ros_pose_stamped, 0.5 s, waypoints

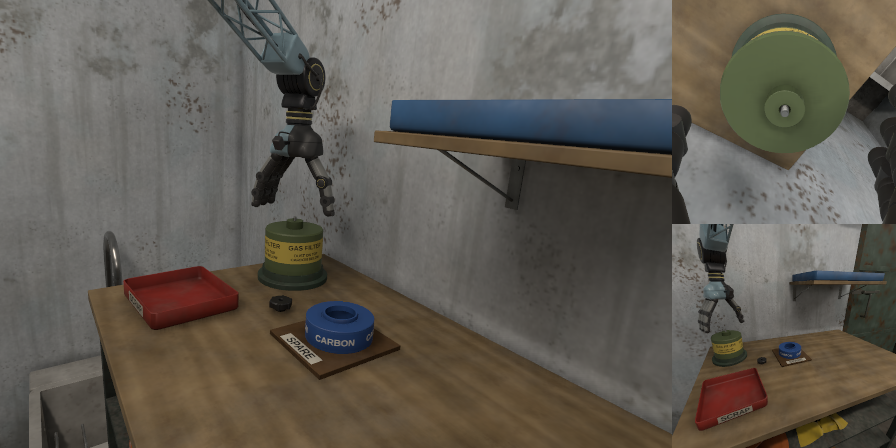R 877 201 190, -1 0 -100, -47 88 0, 152, tips 0 -87 177, 30 88 178, 0 90 178, -30 87 178. Camera 360 -614 379, 60 76 -24, 79 -61 6
pose: {position: {x: 0.8772, y: 0.2015, z: 0.1897}, orientation: {x: 0.241, y: -0.971, z: 0.000, w: 0.004}}
gripper: {position: 0.1523}
thumb: {thumb_x: 0.0000, thumb_y: -0.0871, thumb_z: 0.1769}
index: {index_x: 0.0303, index_y: 0.0883, index_z: 0.1780}
middle: {middle_x: 0.0000, middle_y: 0.0901, middle_z: 0.1781}
ring: {ring_x: -0.0303, ring_y: 0.0874, ring_z: 0.1782}

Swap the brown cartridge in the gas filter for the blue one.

pose: {position: {x: 0.8795, y: 0.2040, z: 0.1663}, orientation: {x: 0.241, y: -0.971, z: 0.000, w: 0.004}}
gripper: {position: 0.1521}
thumb: {thumb_x: 0.0000, thumb_y: -0.0931, thumb_z: 0.1759}
index: {index_x: 0.0303, index_y: 0.0901, index_z: 0.1783}
middle: {middle_x: 0.0000, middle_y: 0.0902, middle_z: 0.1786}
ring: {ring_x: -0.0303, ring_y: 0.0902, ring_z: 0.1781}
